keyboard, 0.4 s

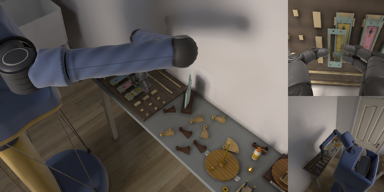R -80 1188 1108, 2 100 0, -65 1 76, 38, tips 0 -32 159, 15 29 160, -15 28 160. Base. Camera 2033, -4 75 66, 100 5 0

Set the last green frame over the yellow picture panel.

> a26 f15 s2 x15
